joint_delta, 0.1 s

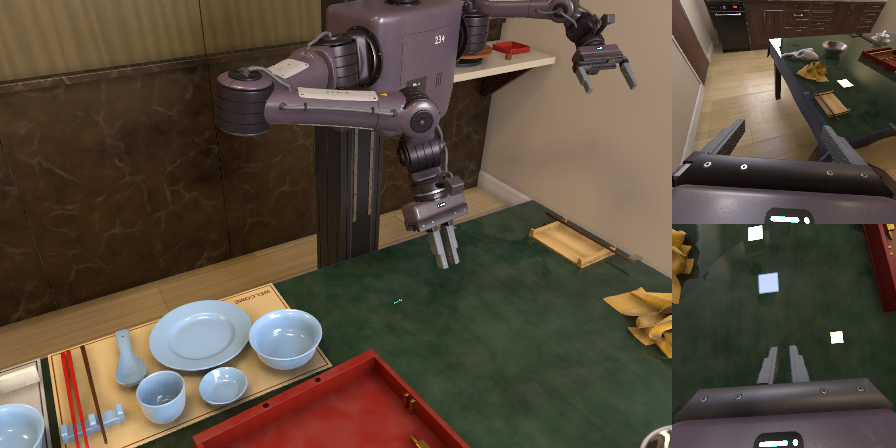R joints 99 73 -104 133 -71 -25 -21, 436 -262 100, 44 -3 -90, -20 -98 -7, 15. L joints 91 134 -85 117 -45 42 -120, 350 480 250, 74 -45 -50, -54 -84 -4, 110. Torso joints 632. Base. Camera 926 -972 695, -64 56 -53, 66 75 0

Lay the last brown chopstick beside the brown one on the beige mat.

R486385518472488503595500 L500501500500500501500500 B500500500
